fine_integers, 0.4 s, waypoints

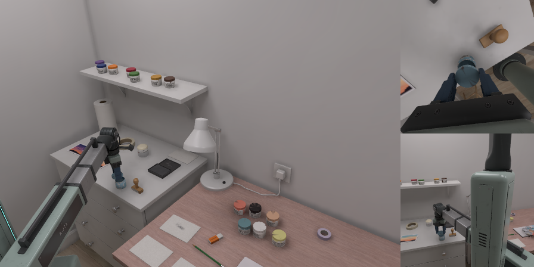R 227 691 79, 0 0 -100, 35 -94 0, 52. Camera 534 -598 973, 7 87 -48, 99 -11 -5
22721,69123,7867,-30894,-5504,51,5199

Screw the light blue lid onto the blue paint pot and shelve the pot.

23391,69390,5237,-30880,-5498,11,4200
